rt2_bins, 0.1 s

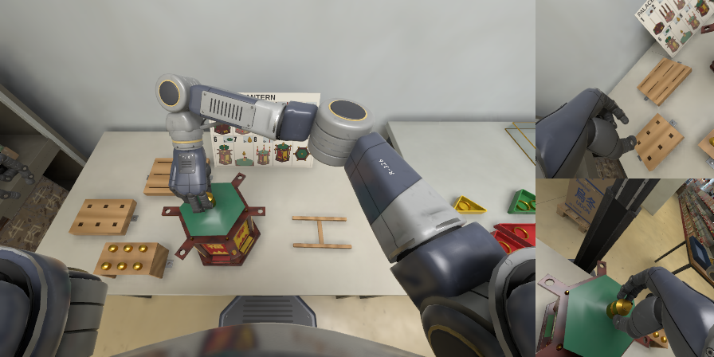R 343 151 289, 0 0 -100, -100 -2 0, 23, tips 15 27 125, 24 66 125, 6 66 125, -10 40 66, -21 39 59. L 344 562 333, 0 1 -100, -96 26 0, 11, tips 15 -28 125, 15 -66 126, 6 -43 74, -10 -40 66, -21 -39 60. Base. Head 0 57. Camera 103 4 749, 54 0 -84, 0 -100 0

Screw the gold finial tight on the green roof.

0 128 128 128 128 128 103 235 128 133 127 128 126 127 128 126 127 128 128 126 128 128 127 128 128 128 128 128 128 227 128 128 128 128 128 128 128 128 128 128 128 128 128 128 128 128 128 128 128 128
